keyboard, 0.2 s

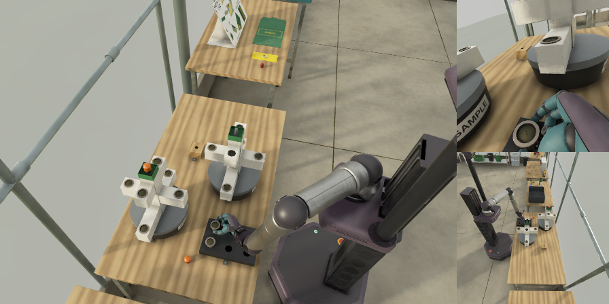R -25 1308 638, -74 66 12, 16 0 99, 25, tips 15 19 124, 15 74 126, 6 44 74, -10 40 66, -21 39 60. Base. Camera 1359, 2 78 63, 100 -2 0

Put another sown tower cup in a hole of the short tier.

> a1 f1 s1 x6 thumb 0 2 0 index 0 -4 0
